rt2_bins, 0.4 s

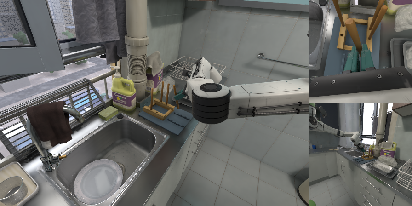R 858 -155 318, 67 -4 -74, 15 -97 19, 11. Base. Camera 617 566 780, 39 -73 -57, -86 -50 6

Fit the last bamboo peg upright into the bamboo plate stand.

0 141 122 134 167 92 88 255 128 128 128
